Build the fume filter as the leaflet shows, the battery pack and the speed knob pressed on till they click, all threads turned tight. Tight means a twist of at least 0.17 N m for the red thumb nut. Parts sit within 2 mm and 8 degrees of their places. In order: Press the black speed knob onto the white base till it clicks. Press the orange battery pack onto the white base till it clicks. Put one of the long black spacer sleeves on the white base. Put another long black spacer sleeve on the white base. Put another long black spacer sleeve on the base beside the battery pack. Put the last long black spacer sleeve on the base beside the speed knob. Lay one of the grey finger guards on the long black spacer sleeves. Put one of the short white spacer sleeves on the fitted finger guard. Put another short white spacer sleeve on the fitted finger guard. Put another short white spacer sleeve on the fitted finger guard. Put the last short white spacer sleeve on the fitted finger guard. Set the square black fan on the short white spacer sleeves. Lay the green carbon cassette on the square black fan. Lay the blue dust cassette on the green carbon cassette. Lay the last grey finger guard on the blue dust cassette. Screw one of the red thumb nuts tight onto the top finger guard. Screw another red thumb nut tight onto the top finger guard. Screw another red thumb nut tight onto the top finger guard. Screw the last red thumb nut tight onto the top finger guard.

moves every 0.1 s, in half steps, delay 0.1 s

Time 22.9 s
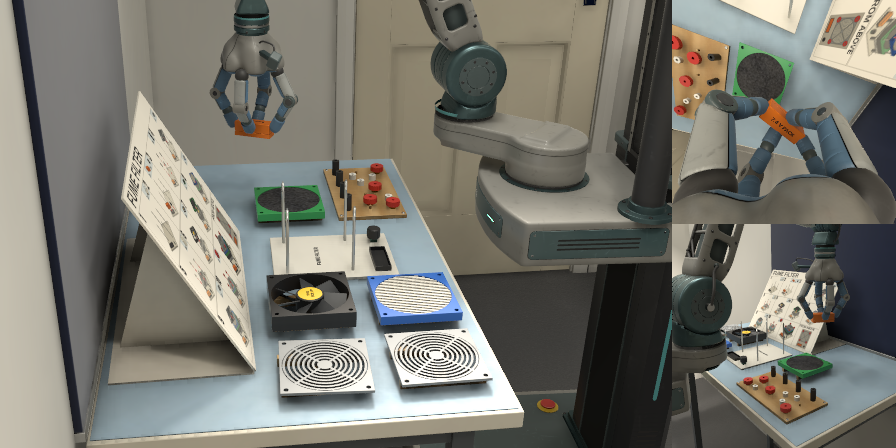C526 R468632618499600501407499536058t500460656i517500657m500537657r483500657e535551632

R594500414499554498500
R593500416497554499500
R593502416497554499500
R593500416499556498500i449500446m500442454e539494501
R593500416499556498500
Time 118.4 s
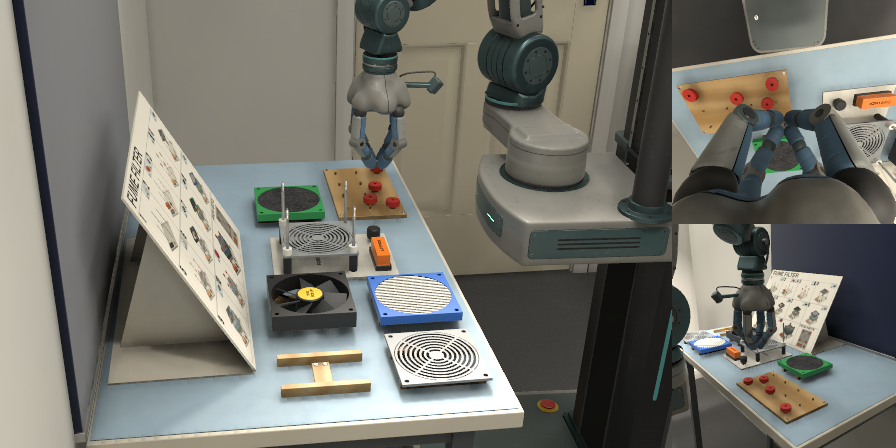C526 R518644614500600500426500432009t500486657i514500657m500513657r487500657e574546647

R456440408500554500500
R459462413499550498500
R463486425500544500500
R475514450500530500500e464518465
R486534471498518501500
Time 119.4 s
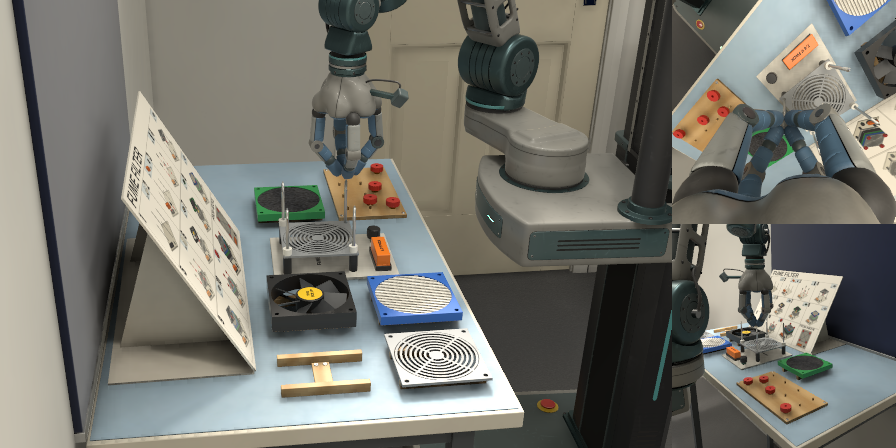C526 R506639588500600500402500480009t500486657i514500657m500513657r487500657e557551633

hold
R499502498
R501504497
R501508497
R500512500
R500512500
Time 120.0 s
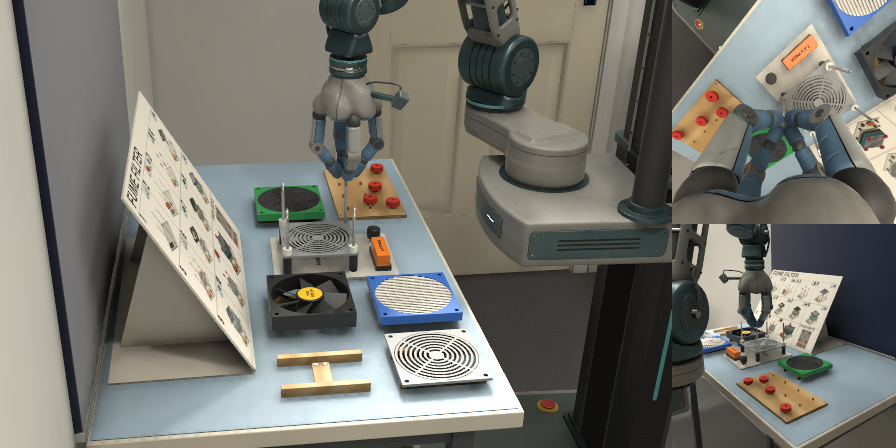C526 R506640588500600500402500479009t500486657i514500657m500513657r487500657e557551633

R500510500
R500506500
hold
hold
R500508500
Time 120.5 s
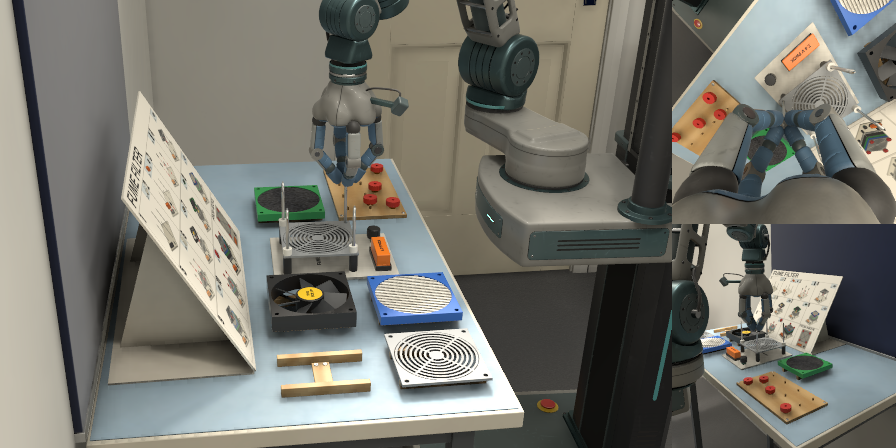C526 R506643588500600500402500479009t500486657i514500657m500513657r487500657e556551633

R500520500
R500540500
R500556500
R500564500
R500560500
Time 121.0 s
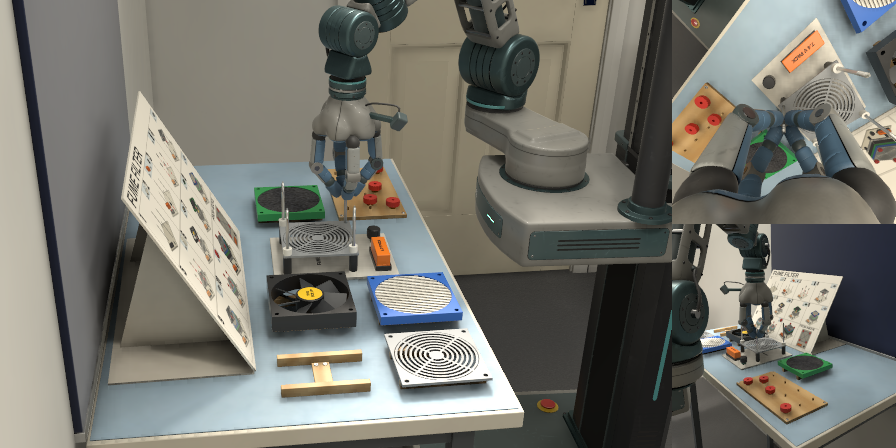C526 R506651588500600500402500479009t500486657i514500657m500513657r487500657e554553631

R500544500
R500528500t500504498i494500497m500494497r506500497
Rt500501499i498500499m500498499r502500499
R500504500t500499500i501500500m500501500r499500500
Rt500497500i503500500m500503500r497500500
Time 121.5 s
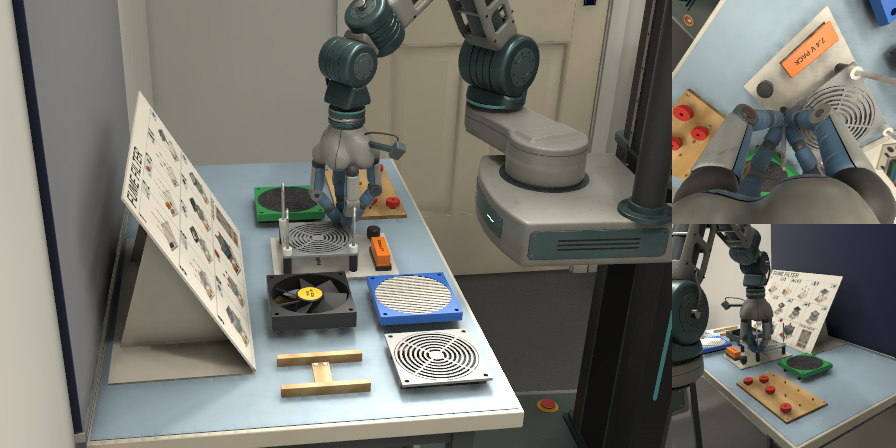C526 R506661588500600500402500479009t500486657i514500657m500514657r486500657e550555628

Rt500495500i505500500m500505500r495500500
Rt500494500i507500500m500507500r493500500
Ri505500500
Rr497500500
hold
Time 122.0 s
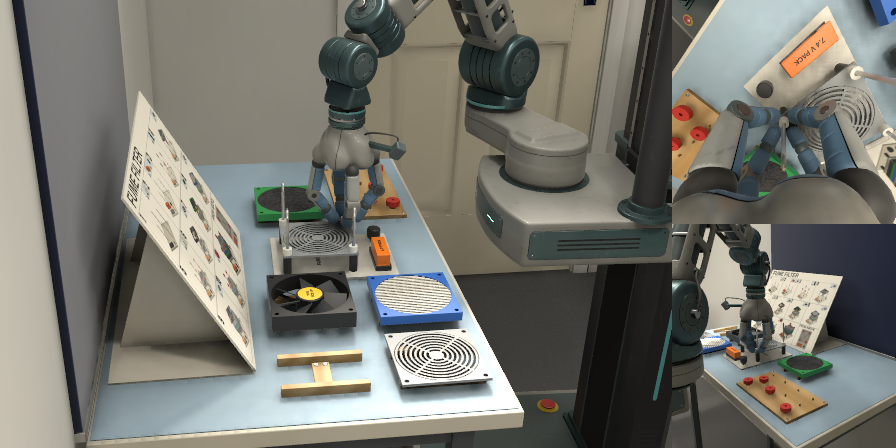C526 R506661588500600500402500479022t500479657i521500657m500520657r480500657e550555628

hold
R500482500
R500460500
R500428500
R499408498t500493500i507500500m500507500r493500500
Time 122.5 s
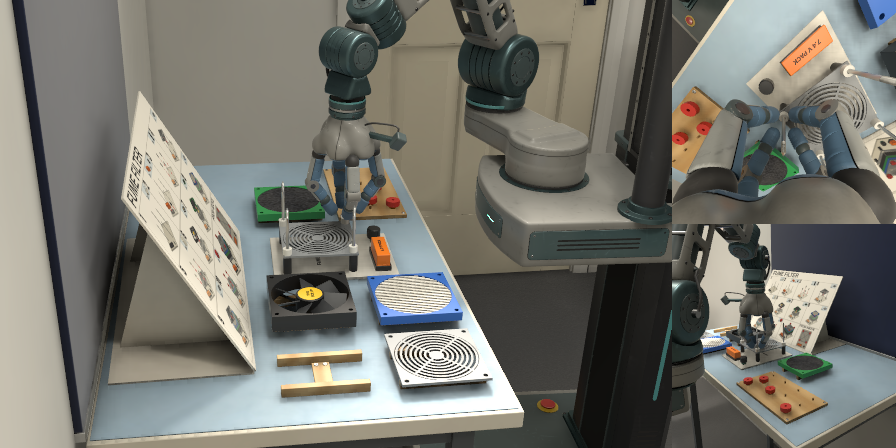C526 R506655588500600500402500479024t500478657i522500657m500522657r479500657e552554629

R499408489t500481500i518500500m500519500r481500500
R495424475502502499500t500471500i530500500m500530500r470500500
R489454451t500464500i537500500m500537500r463500500e487508477
R483482429502502499500t500462500i540500500m500539500r460500500
R479498409500502500500
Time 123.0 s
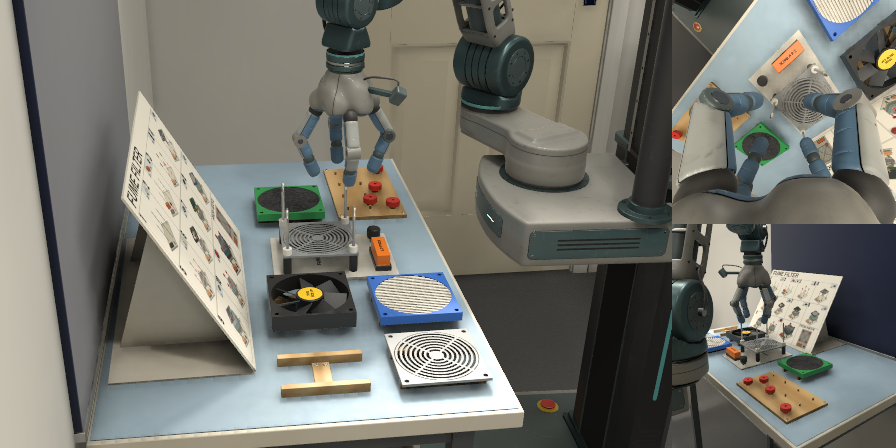C526 R504636581500600500402500480089t500445658i553500658m500553658r448500658e554551631

R475502393500504500500
R474502387500504500500
R476504387498504501500t500499500i502500500
R475520388498504501500
R476540390
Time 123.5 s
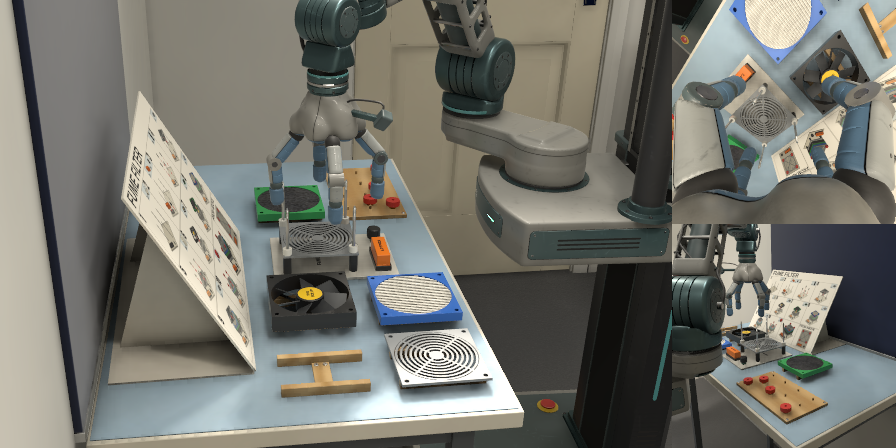C526 R498637552501600500401501484132t500424657i575500658m500575658r425500658e541558611

R478570402498502501500
R483588420499502503500e466560427
R486578446499502503500
R492554465
R496526484
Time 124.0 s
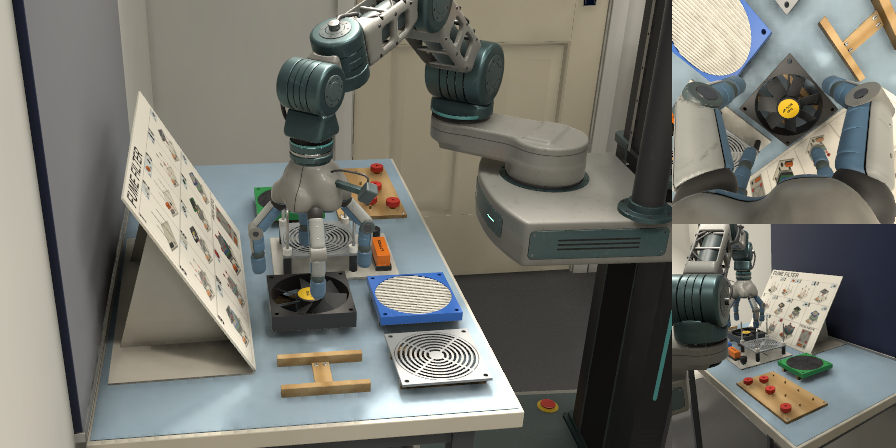C526 R493655531500600501401500486132t500424658i576500658m500575658r425500658e531571590

R498508497
hold
hold
R501512502
R501524502
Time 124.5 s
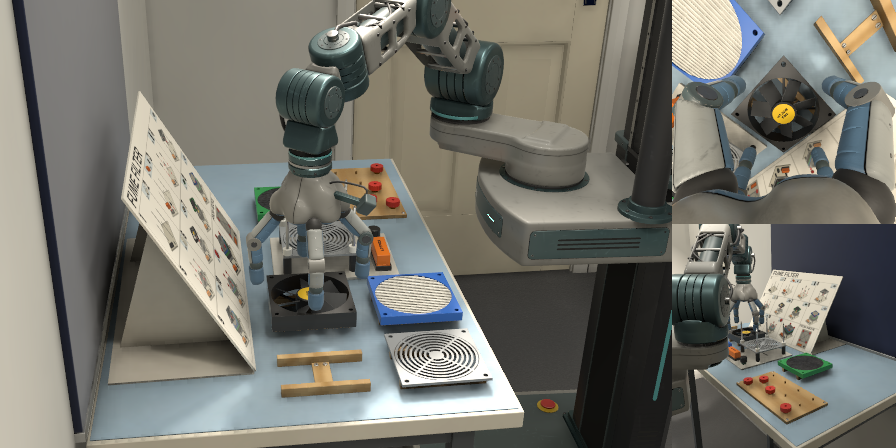C526 R493657530500600500401500486132t500424658i576500658m500575658r425500658e530573588

R501536502
R501540502
R500532500
R500518500
R500508500
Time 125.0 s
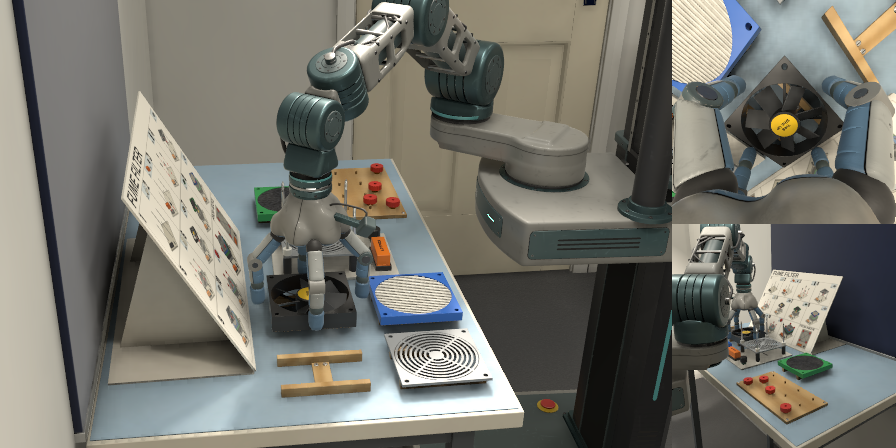C526 R493666530500600500401500486132t500424658i576500658m500575658r425500658e529576587

hold
R500500500
Rt500505500i496500500m500495500r504500500
hold
R500500500t500505500i496500500r504500500
Rt500505500i495500500m500495500r504500500
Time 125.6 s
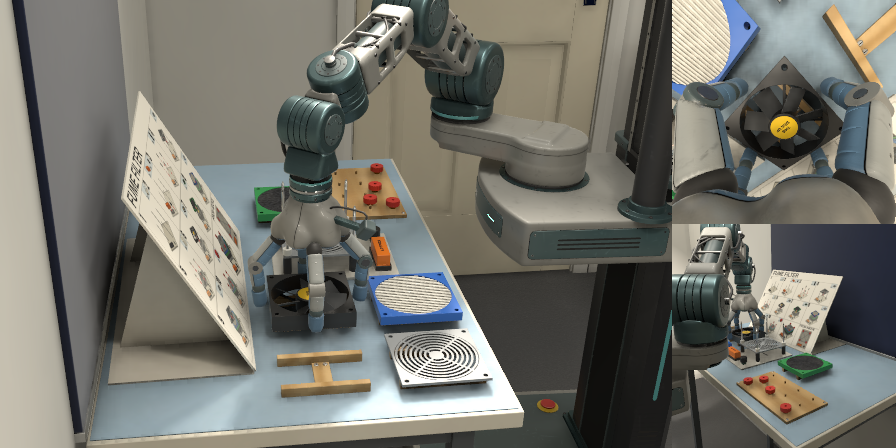C526 R493666530500600500401500486124t500428658i573500658m500571658r427500658e529576587

Rt500505500i495500500m500495500r505500500
Rt500505500m500495500
Rt500501500i495500500m500499500r505500500
Rt500499500i500500499m500501500r505500500
Rt500504500i495500500m500494500
Rt500511500i485500500m500483500r514500500
Rt500518499i475500499m500474498r523500499
Rt500518499i473500498m500473498r526500498
Rm500473498
hold
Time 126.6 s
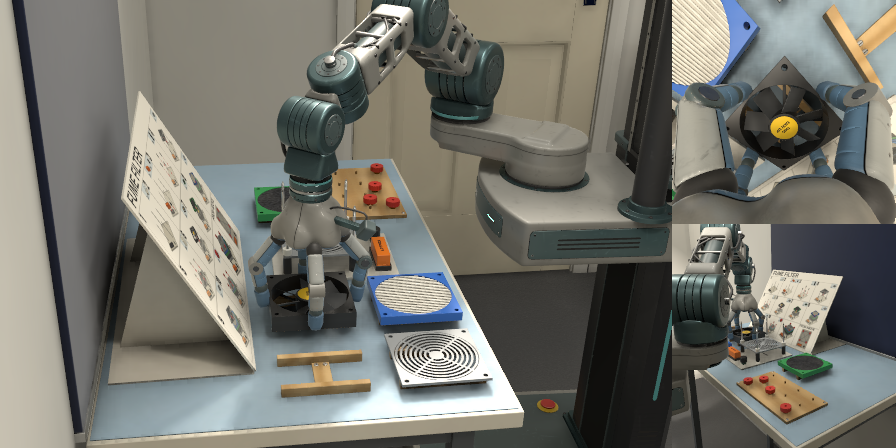C526 R493666530500600500401500486114t500434657i567500657m500567657r434500658e529576587

R500500500499500498500
hold
hold
R500482500
R500460500
R500428500
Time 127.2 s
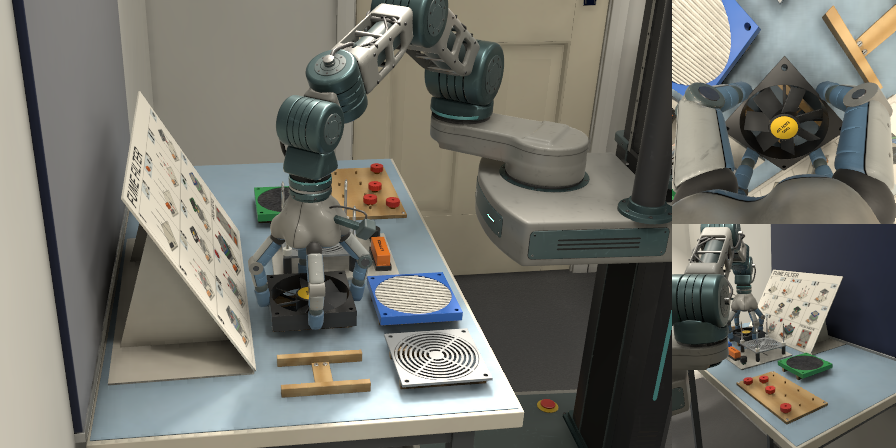C526 R493665530500600500401500486114t500434657i567500657m500567657r434500657e529575587

R499402503
R502390515e512464525
R502394533e517464539
R504418564500502500500e520464557
R503448592
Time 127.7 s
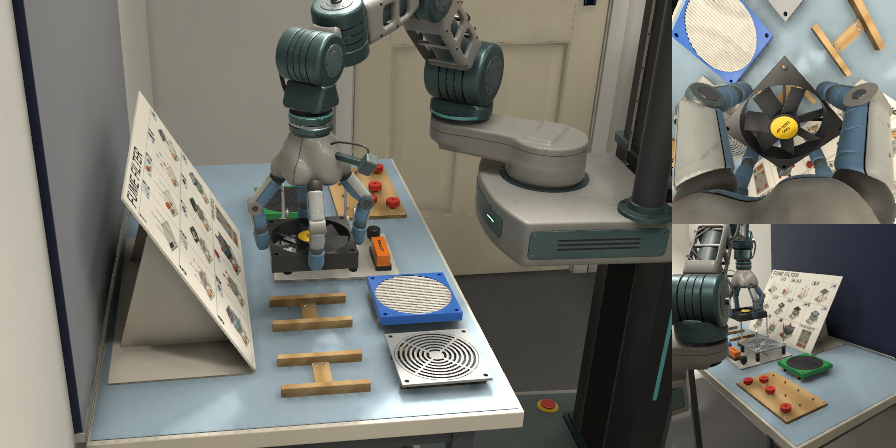C526 R493641533500600500401500486114t500434657i567500657m500567657r434500657e532566593

R504474614
R504492623502502499500
R506500618
R505500605
R503500576500502500500
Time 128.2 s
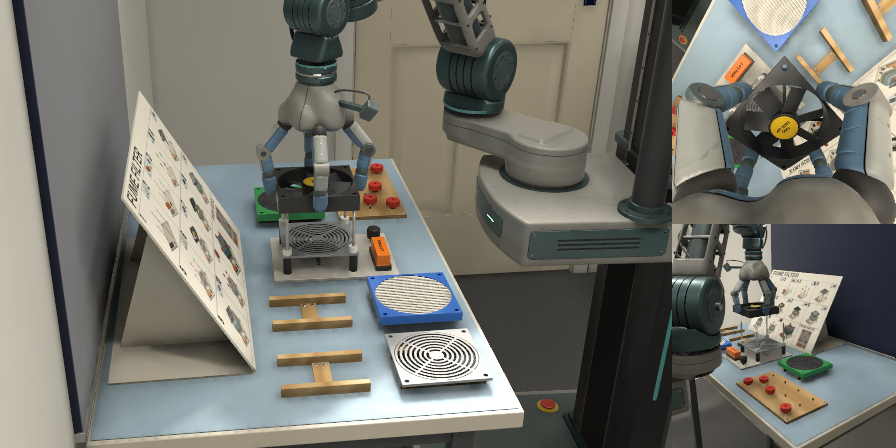C526 R494634562500600500401500488114t500434657i567500657m500567657r434500657e541557616

R501504547
R500516521
R500522504502500499500
R500516500
hold
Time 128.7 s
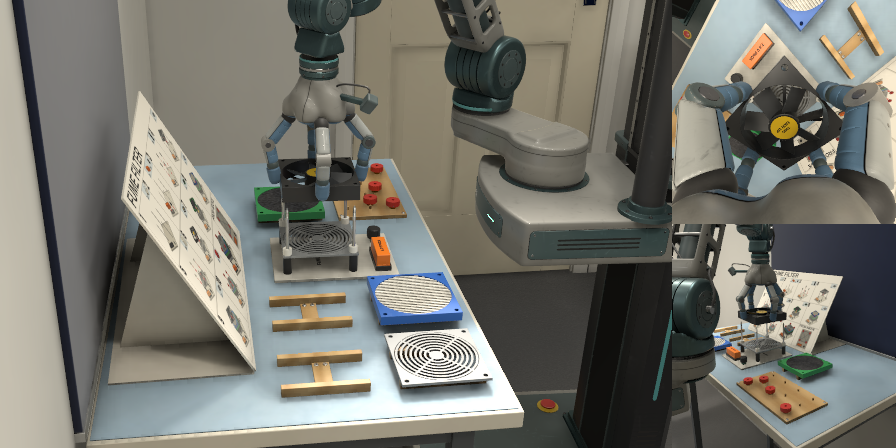C526 R495637574500600500401500488114t500434657i567500657m500567657r434500657e545555623

R500500500
hold
hold
R500500500
R502504499500498500500
R502508499
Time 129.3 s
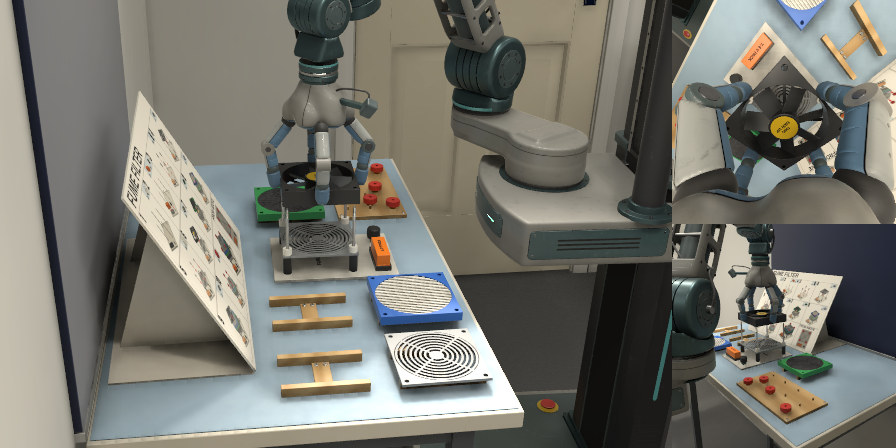C526 R495638573500600500401500488114t500434657i567500657m500567657r434500657e545555622

R500510500
R500510500
R500510500
R500506500
hold
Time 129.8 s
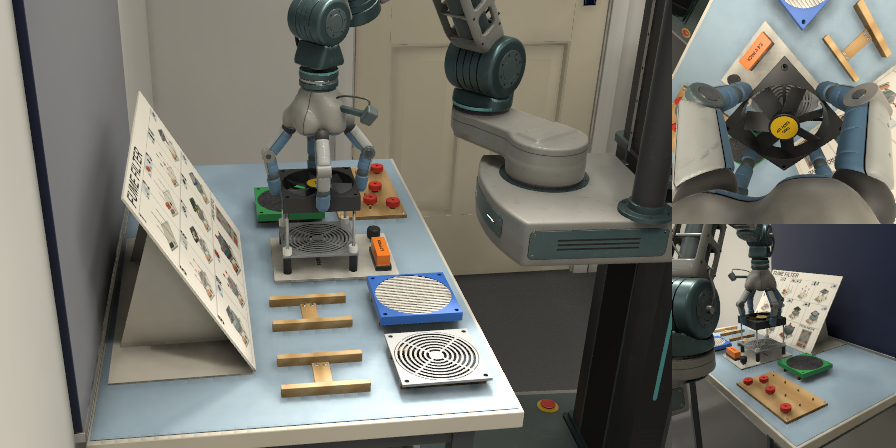C526 R495641573500600500401500487114t500434657i567500657m500567657r434500657e544556622

hold
R500506500
R500516500
R500534500
R500546500e496518493
R501554502
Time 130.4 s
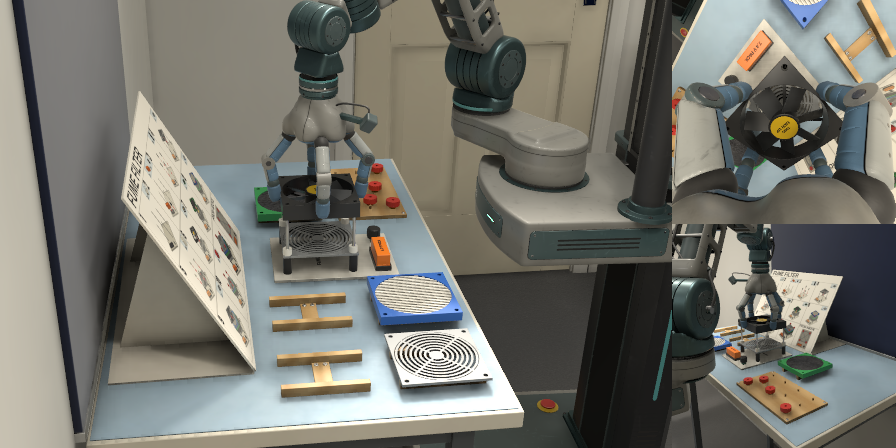C526 R495645573500600500401500488114t500434657i567500657m500567657r434500657e543557621

R501552502
R500540500
R500524500t500513500i481500499m501480499r519500499
R500508500t500504500i493500500m500493500r506500500
R500502500t500499500i501500500m500501500r499500500
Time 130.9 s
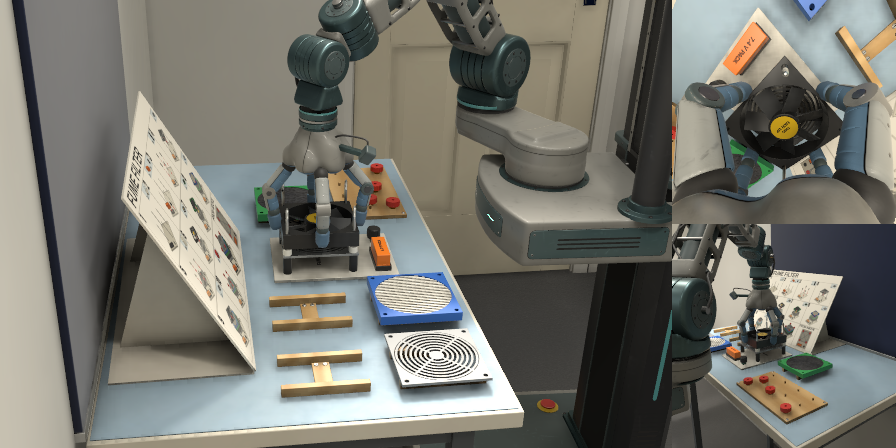C526 R495657573500600500401500487114t500434657i567500657m500567657r434500657e541561619

Rt500497500i503500500m500503500r497500500
Rt500495500i505500500m500505500r495500500
Rt500491500i509500500m500509500r491500500
Rt500493500i507500500m500507500r493500500
Rt500496500i504500500m500504500r496500500
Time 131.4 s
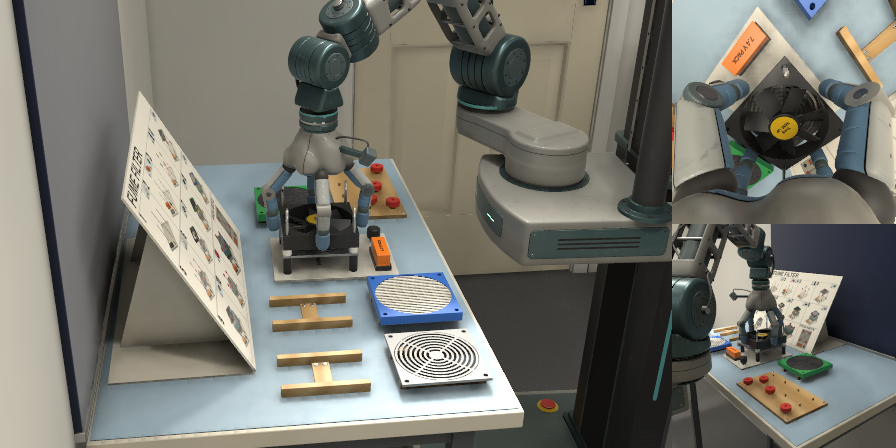C526 R495657573500600500401500487125t500428657i572500657m500572657r428500657e541561619

hold
hold
R500482500
R500462500
R499432503
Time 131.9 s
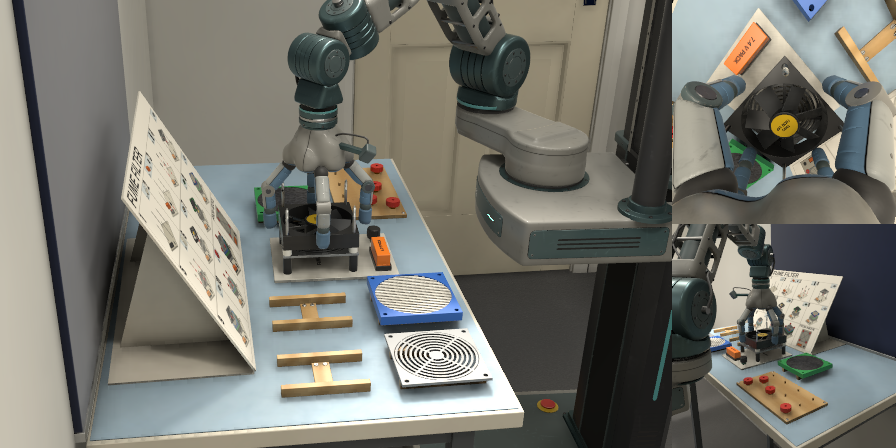C526 R495655573500600500401500487133t500424657i576500657m500576657r424500657e542560619

R497414511
R490422531
R482448558
R473478588
R466502608500498500500
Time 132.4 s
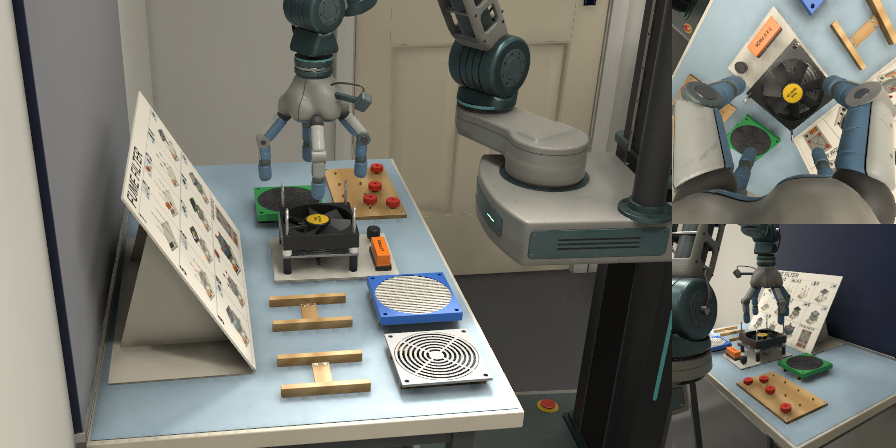C526 R493638580500600500401500487133t500424657i576500657m500576657r424500657e546555626

R464528616e505508545
R465554613
R468576603
R471586587
R480574564
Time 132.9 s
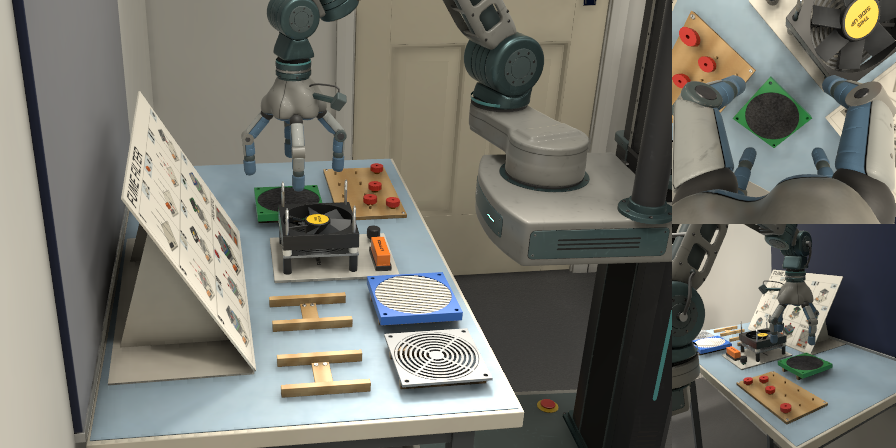C526 R483650611500600499401500486133t500424657i576500657m500576657r424500657e545557637

R488550541
R495524519
hold
R500500500
hold
R500502500
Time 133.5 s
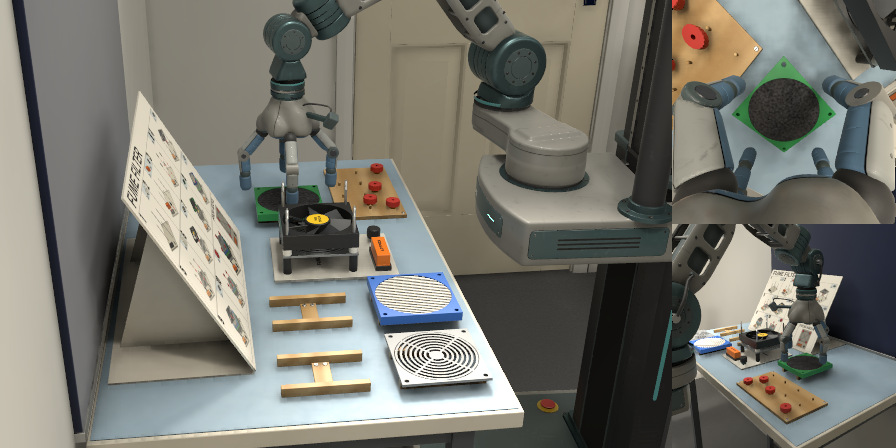C526 R480659619500600500401500487133t500424657i576500657m500576657r424500657e541560639

R500512500500498500500
R500524500
R500534500
R500538500
R500530500
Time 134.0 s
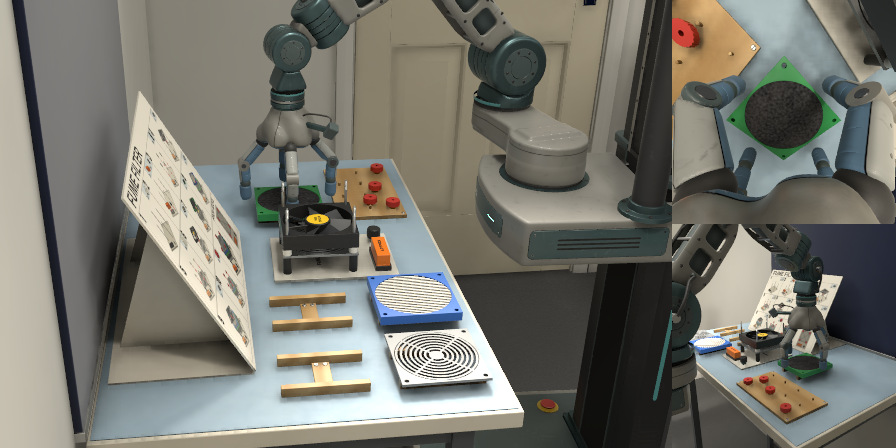C526 R480665619500600500401500486133t500424657i576500657m500576657r424500657e539561639

R499518498
R500508500
hold
R500500500
Rt500506500i495500500m500495500r505500500
hold
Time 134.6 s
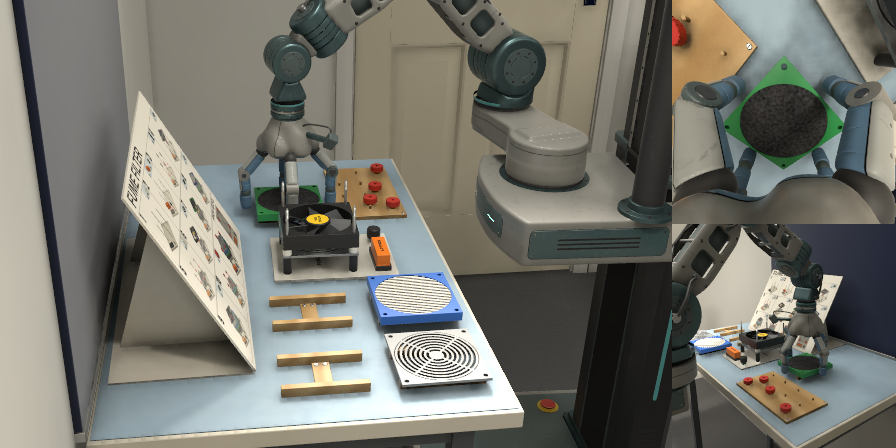C526 R480669619500600500401500486133t500424657i576500657m500576657r424500657e537563638

Rt500506500i495500500m500495500r505500500
Rt500506500i494500500m500495500r505500500
Rt500506500i494500500m500495500r505500500
Rt500506500i494500500m500495500r505500500
Rt500501500i494500500m500499500r501500500
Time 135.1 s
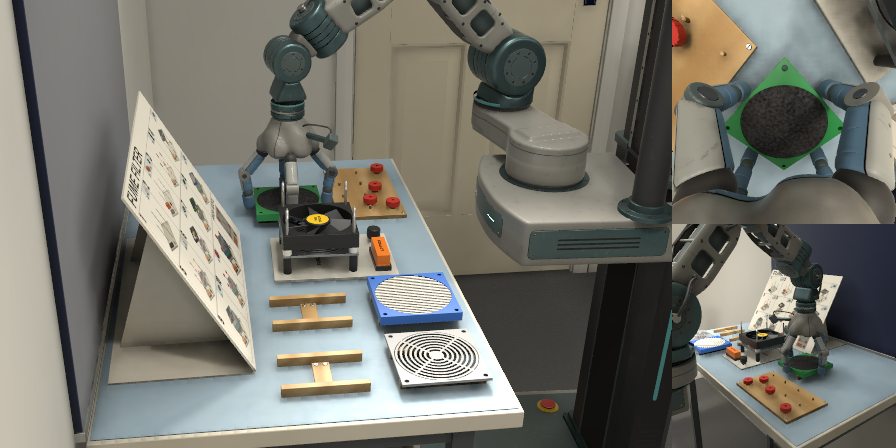C526 R480669619500600500401500486118t500433657i569500657m500570657r431500657e537563638

Rt500504501m500494501r506500501
Rt500510500i486500500m500485500r514500500
Rt500516499i478500499m500476499r523500499
Rt500516499i477500499m500476499r524500499
Rr523500499
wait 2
R500486500
R500468500
R502438499
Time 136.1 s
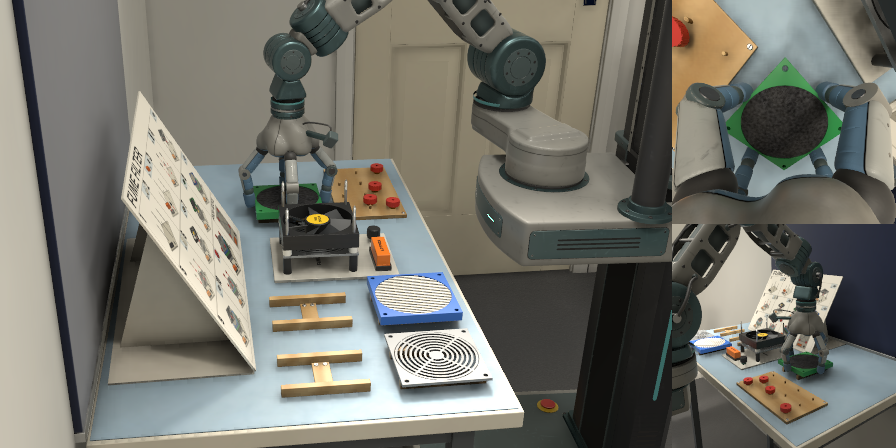C526 R480667619500600500401500486114t500435657i566500657m500568657r433500658e538563638

R503414494e533476509
R508398477502500499500e535476501
R513396458
R519408432
R526426410500502500500
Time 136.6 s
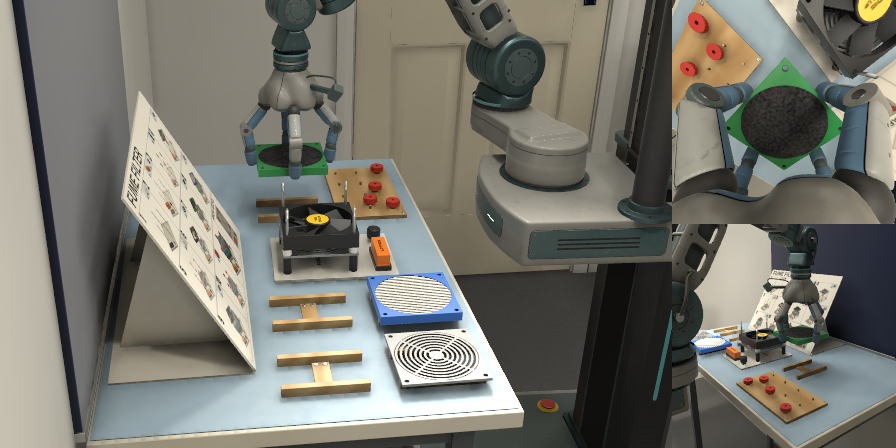C526 R482643613500600500401500486114t500435657i566500657m500568657r433500658e545556639

R531452396
R535476389
R535492389
R533500395
R527510416
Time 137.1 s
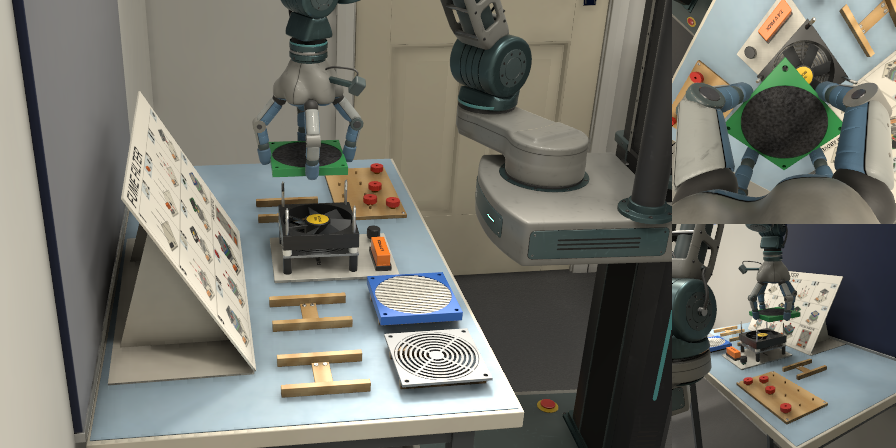C526 R491634585500600501401500487114t500435657i566500657m500568657r433500658e547553629

R519520439
R509528467500502500500e493514479
R504530486e496514489
R501520497
hold
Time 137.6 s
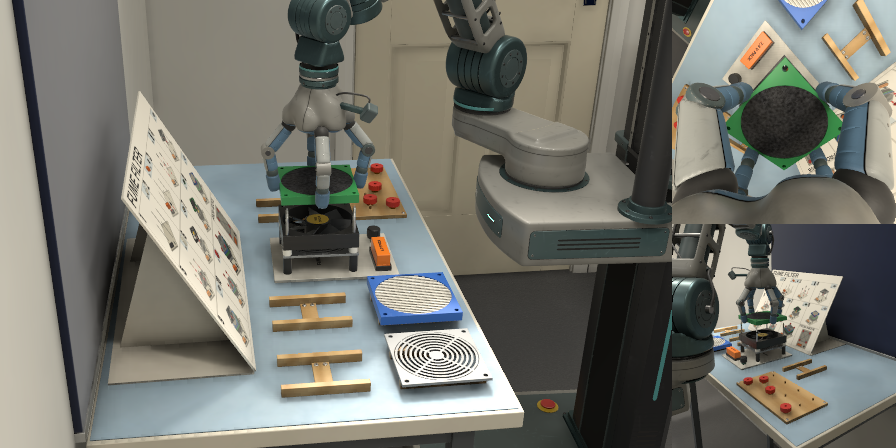C526 R495640573500600501401500488114t500435657i566500657m500568657r433500658e545556622

hold
hold
R502500499497500499500
R503504498
R503508501
R501510502
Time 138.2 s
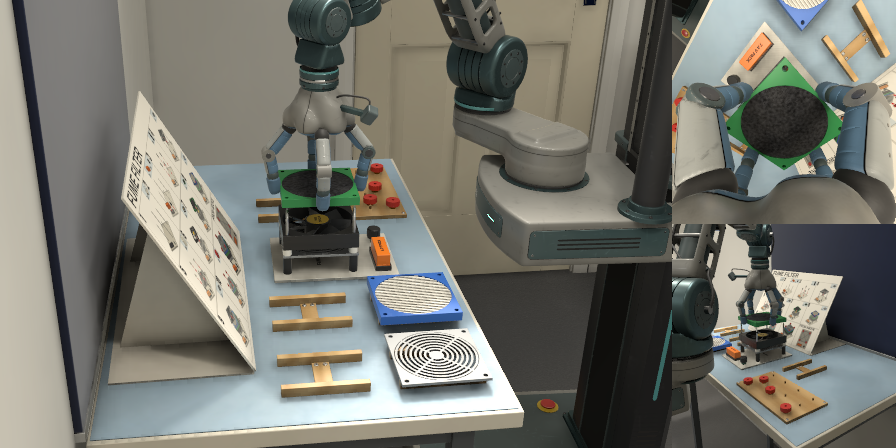C526 R495641573500600500401500488114t500435657i566500657m500568657r433500658e545556622

R500510500
R500510500
hold
hold
hold
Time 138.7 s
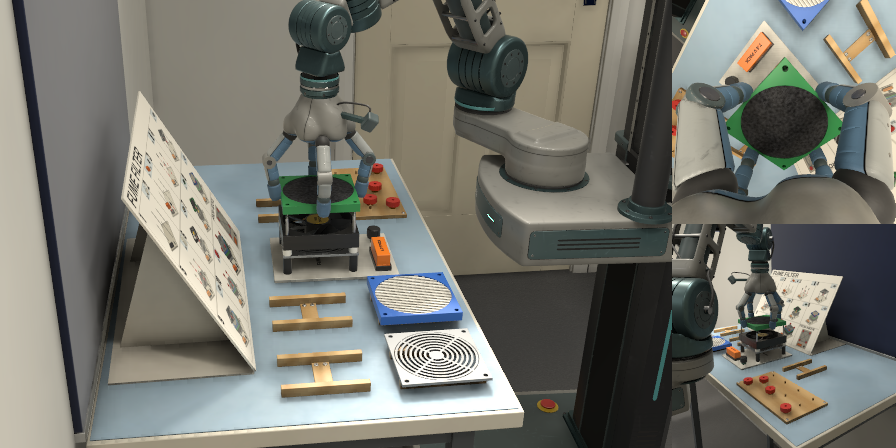C526 R495644573500600500401500488114t500435657i566500657m500568657r433500658e544557622

R500508500
R500518500
R500532500
R501540502
R501536502
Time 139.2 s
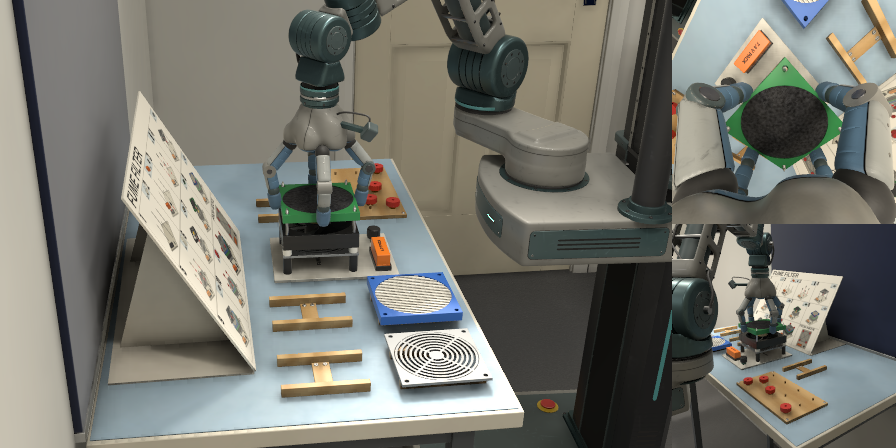C526 R495649573500600500401500488114t500435657i566500657m500568657r433500658e543557621

R500524500t500511500i483501500m499482500r517501500
R500512500t500504500i494500500m500494500r506500500
Rt500499500i501500500m500501500r499500500
Rt500497500i503500500m500503500r497500500
Rt500495500i505500500m500505500r495500500
Rt500490500i509500500m500509500r491500500
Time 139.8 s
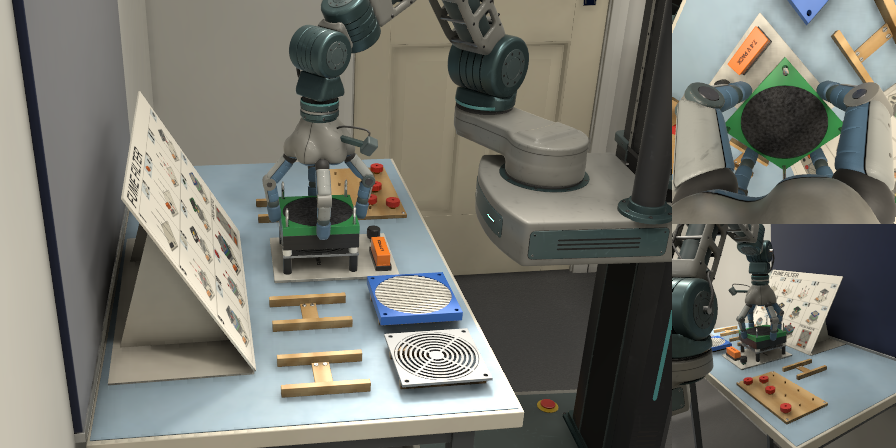C526 R495653573500600500401500488118t500433657i568500657m500570657r431500657e542559620

Rt500492500i507500500m500507500r493500500
Rt500495500m500503500r497500500
Rt500499500i501500500m500499500
hold
hold
R500484500
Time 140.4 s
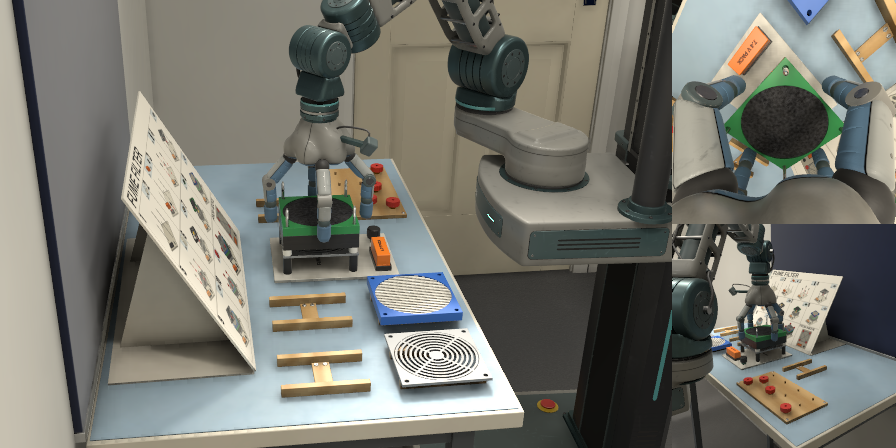C526 R495653573500600500401500488133t500424657i576500657m500576657r424500658e542559620

R502462499
R510436490
R521422479
R540434457500498500500
R559460437
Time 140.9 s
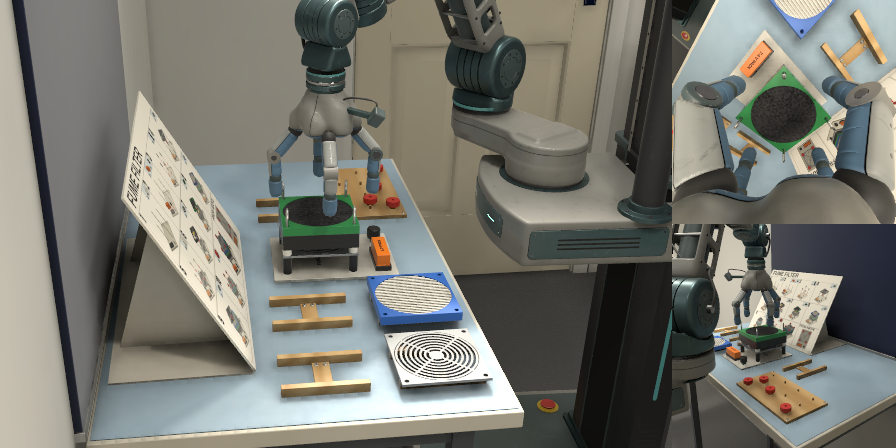C526 R498639570500600499401500488133t500424657i576500657m500576657r425500658e545555621

R576488419502498499500e518504467
R586510411
R585538414
R578562418
R571582426
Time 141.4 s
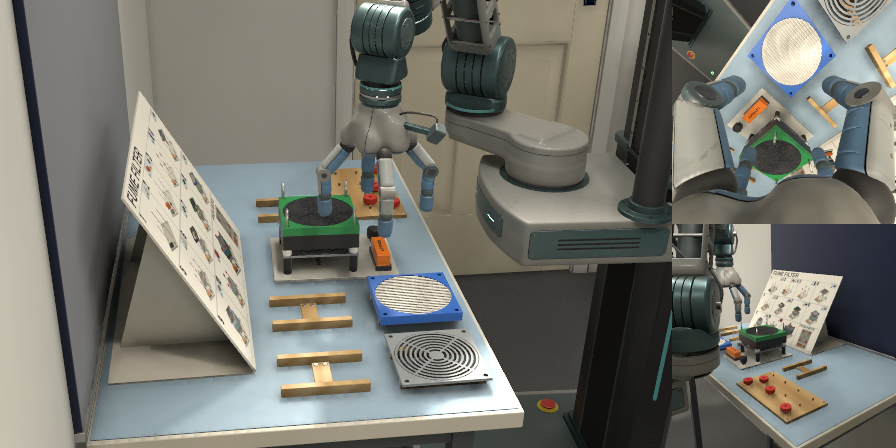C526 R519641549500600500401500487133t500424657i576500657m500576657r425500658e550556612

R563588436
R545572454497498499500
R529548470
R513524486
hold
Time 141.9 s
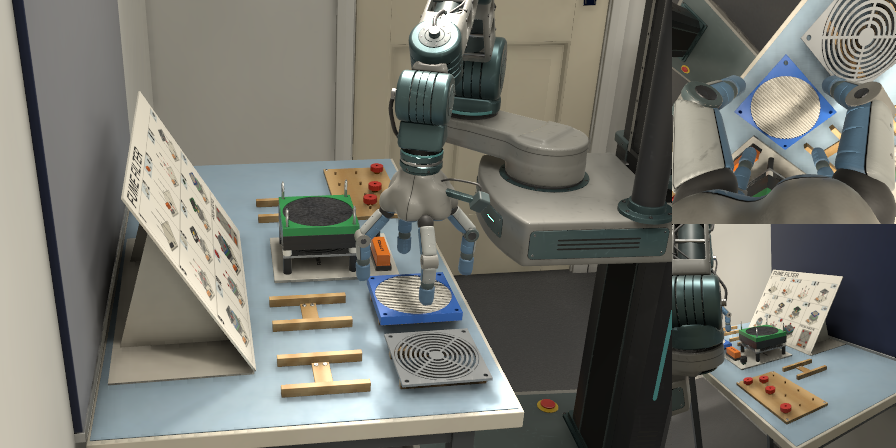C526 R532659535500600500401500486133t500424657i576500657m500576657r425500658e550562598

hold
hold
R500500500
hold
R500506500
R500518500
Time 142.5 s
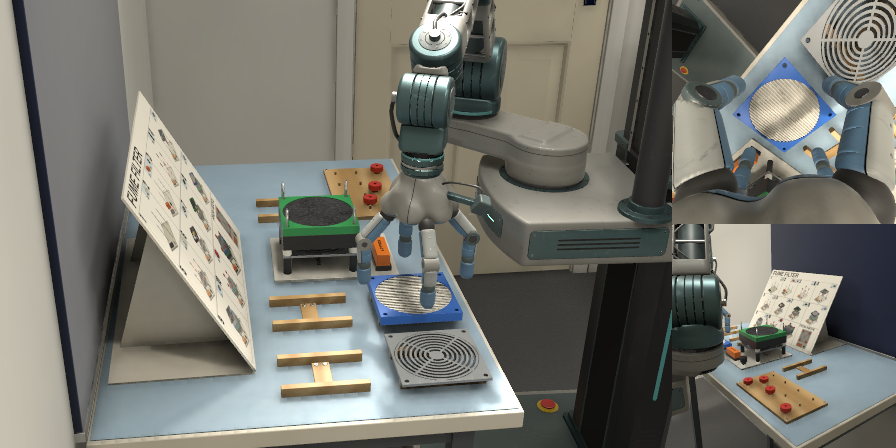C526 R532659535500600499401500486133t500424657i576500657m500576657r425500658e550563598

R498530501501500502500
R498540501e499518487
R500536500e500520488
R500526500
R500514500
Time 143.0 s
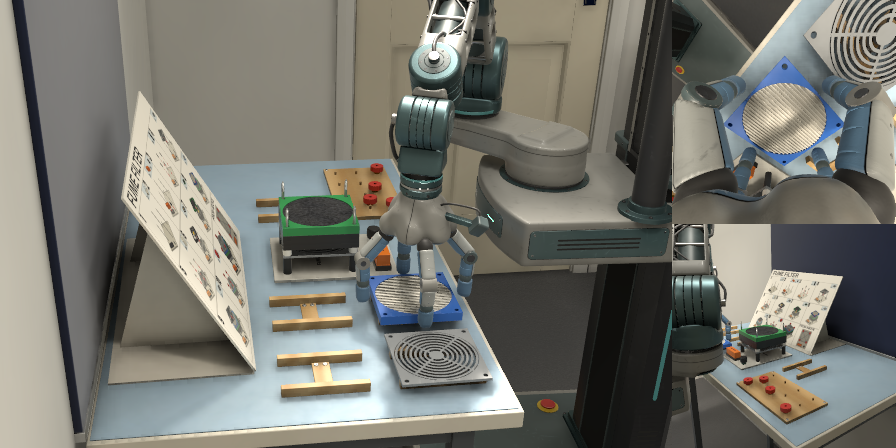C526 R531668535499600500401499486133t500424657i576500657m500576657r425500658e550566595

hold
hold
Rt500506500i495500500m500495500r505500500
hold
Ri495500500m500495500
Rt500506500i495500500m500495500r505500500
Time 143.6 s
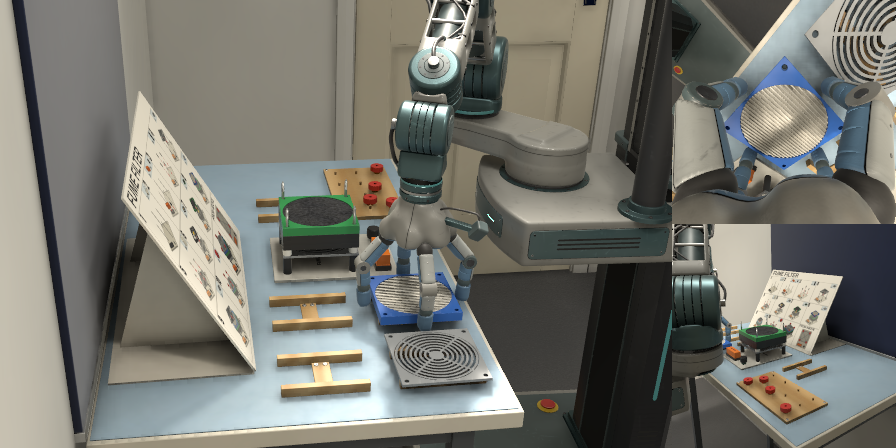C526 R531669535499600500401499486126t500428657i573500657m500573657r427500658e550567595

Rt500506500i495500500m500495500r505500500
Rt500506500i495500500m500495500r505500500
Rt500501500i495500500m500499500r505500500
Rt500504500i495500500m500494500
Rt500510500i486500500m500485500r513500500
Rt500515499i478500499m500477499r521500499
Rt500516499i477500499m500476499r523500499
Ri477500499
Rt500515500
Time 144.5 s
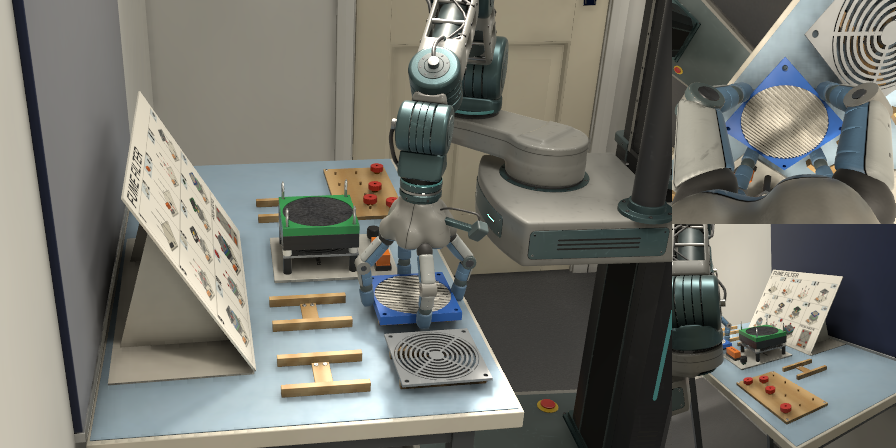C526 R531669535499600500401499486114t500435657i567500657m500568657r433500657e550567595

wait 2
R500486500
R500468500
R500438500
R497414504
R485400515
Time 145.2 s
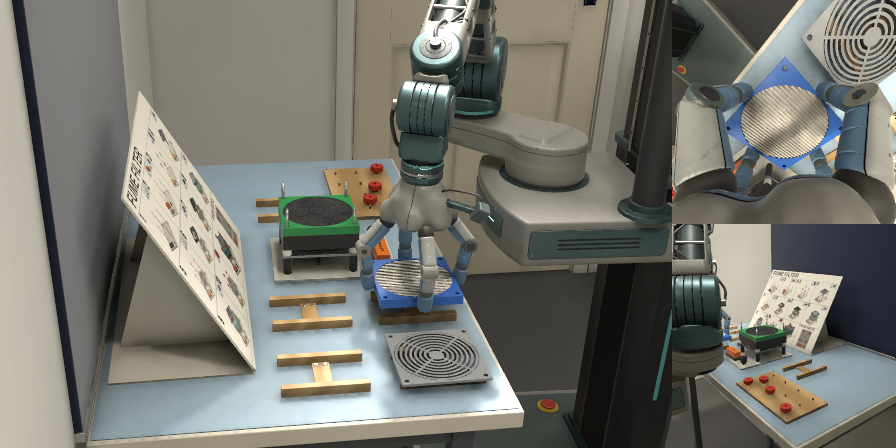C526 R531659535499600500401499486114t500435657i567500657m500568657r433500657e550564597

R469398531
R450408551
R436424565
R426452578502502499500
R420476583e491496546
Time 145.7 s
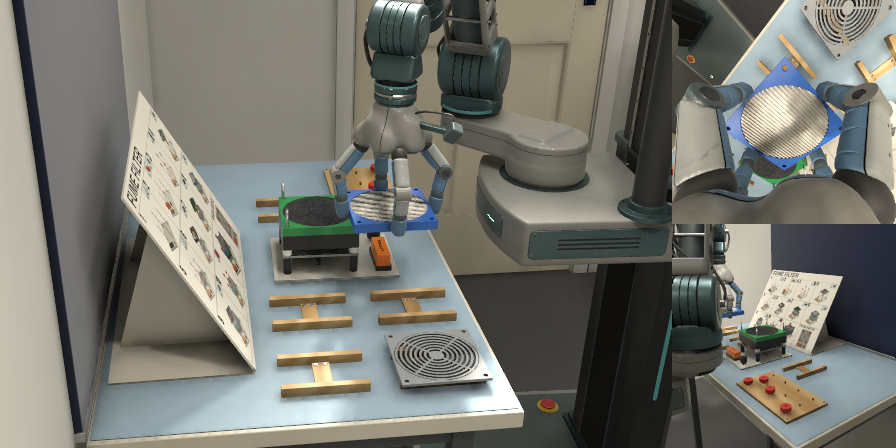C526 R520636547499600499401499486114t500435657i567500657m500568657r433500657e550555610

R418492587e491502542
R420498583
R429500574
R442502560
R461508540
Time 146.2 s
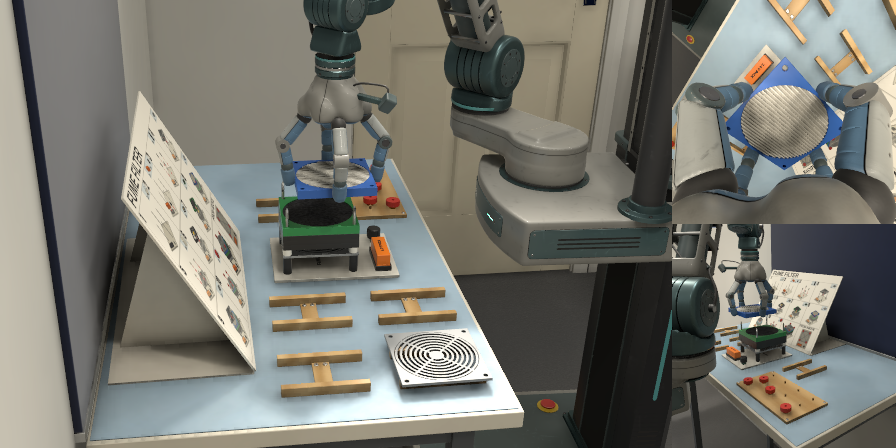C526 R499634569500600500401500487114t500435657i567500657m500568657r433500657e547554621

R476518523501502502500
R490528510
R497530504
R500520500500500500500
hold
